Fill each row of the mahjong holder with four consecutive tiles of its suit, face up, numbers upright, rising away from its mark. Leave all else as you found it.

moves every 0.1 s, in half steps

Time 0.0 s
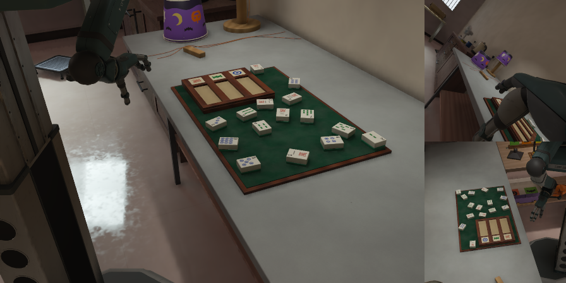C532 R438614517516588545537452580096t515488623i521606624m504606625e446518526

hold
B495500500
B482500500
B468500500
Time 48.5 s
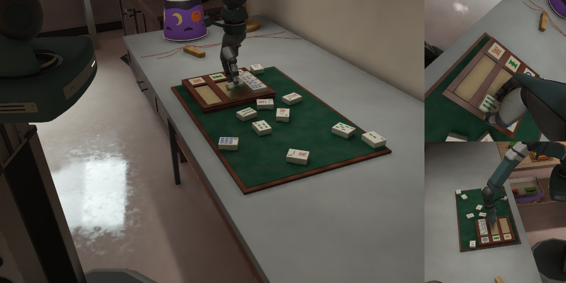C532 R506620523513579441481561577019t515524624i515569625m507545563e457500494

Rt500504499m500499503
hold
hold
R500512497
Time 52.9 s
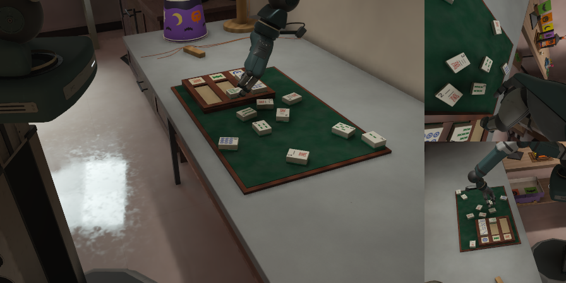C532 R512612500465583543466532412034t515513624i516580625m507544574e469505478

R499506484451574494500
R501520486451570494500
R500536489455562493500
R499546490461552493500
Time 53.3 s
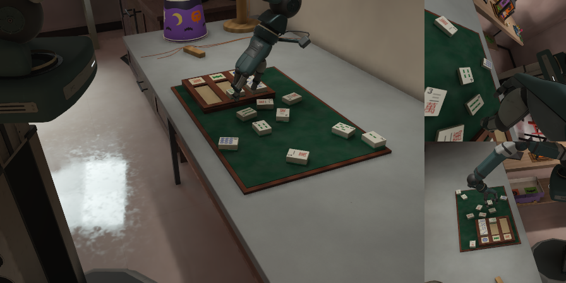C532 R512616496487597523425506434034t515513624i516580625m507544574e471510479

R500542494473534495500
R502534496487518498500
R500520497496506498500
hold
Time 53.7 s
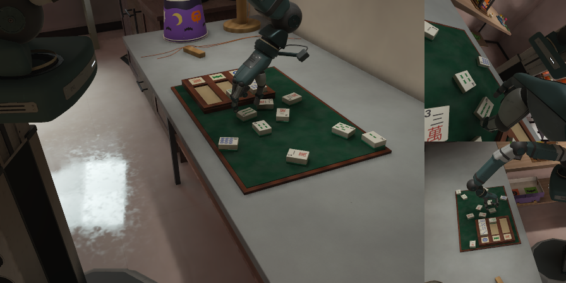C532 R513624494492599512415500447034t515513624i516580625m507544574e474516481

hold
hold
hold
R500510500
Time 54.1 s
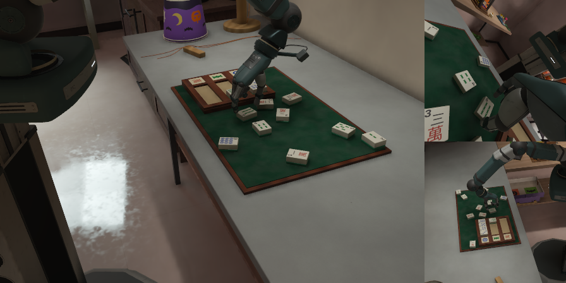C532 R513624494493599512415500447034t515513624i516580625m507544574e474516481

R500520500
R501524501
R500522500t500505500i500495500
R500514500
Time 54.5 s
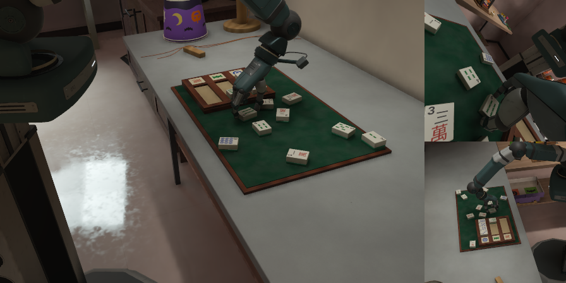C532 R513629495493599512415500447031t515515624i516578625m507544574e475520481

R500506500t500505500
Rt500504500i500496500
Rt500499500i500499500
Rt500503500i500497500m500500499
Rt500507499i500494499m500500497
R499486501504496499500t501511499i501491499
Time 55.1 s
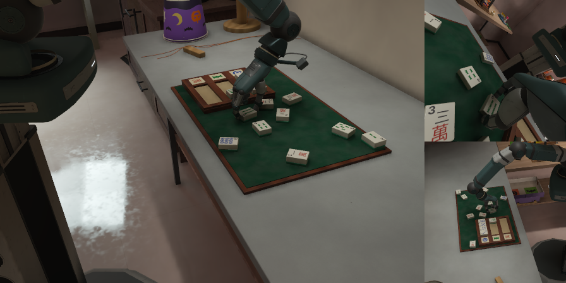C532 R513629495493599512415500447027t515518624i515575625m507544573e475520481

R497468506509488497500m500500497
R495448513521472494500t500511498i501489498m500500497
R494438520534456490500m500500497
R492442527543440485500m500500497
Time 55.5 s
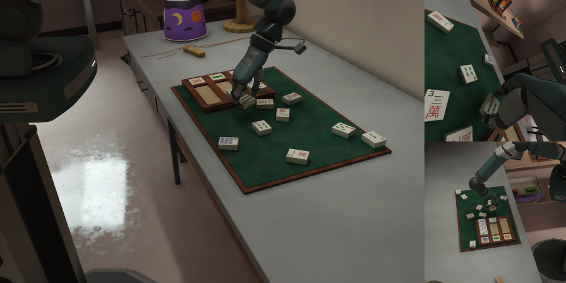C532 R512621497494597523424510436025t515519624i515574625m507544570e470508480

R492456529545430483500m500500497
R493474531542424480500
R495492532539422477500m500500497
R494500535535418476500
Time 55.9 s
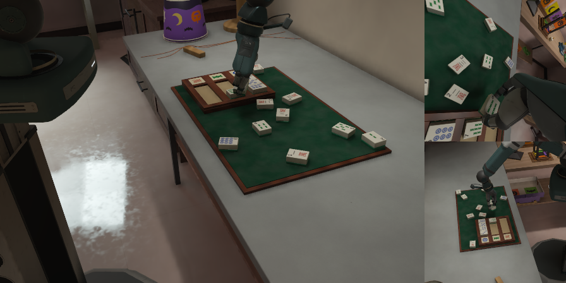C532 R510613506485585550476546415025t515519624i515574625m507544566e461494478

R494500535531418474500
R494500538525416471500m500501498
R494500538521416470500
R493500539517414468500
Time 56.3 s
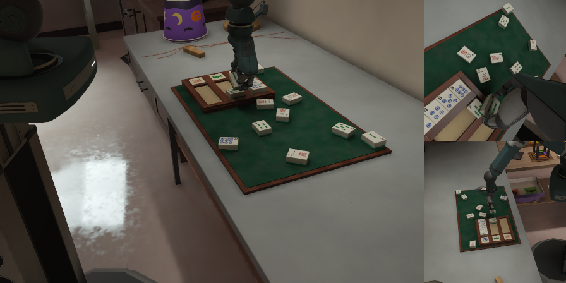C532 R508613514469580552538560430026t515519624i515574625m507545563e456489479

R493498539513412467500
R491498541507412463500
R491496544504412461500
R488496543500414459500
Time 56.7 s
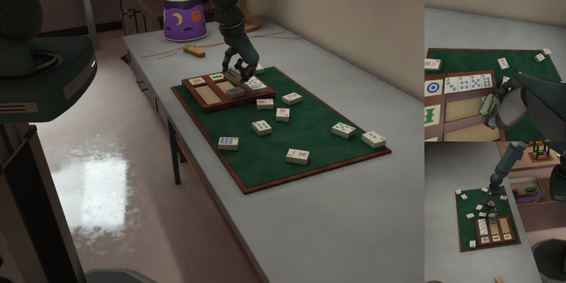C532 R507613522463586534585546475026t515519624i515574625m507545563e452486481

R486500543496416457500
R487506539494426459500
R489514535494440464500
R491518522497462476500
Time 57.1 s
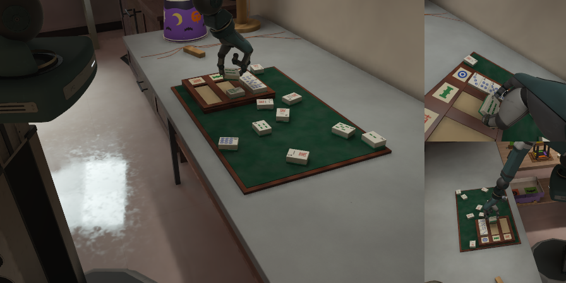C532 R505614529477596513595519526026t515519624i515574625m507545563e449486484

R494518511496480487500
R497514506499492496500
hold
hold
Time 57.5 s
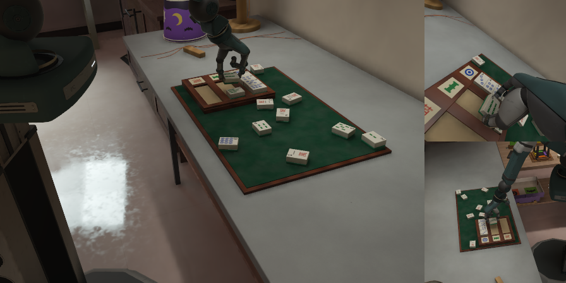C532 R504617531482598510593514534026t515519624i515574625m507545563e450487486

hold
hold
R501512499501500499500
R502524496
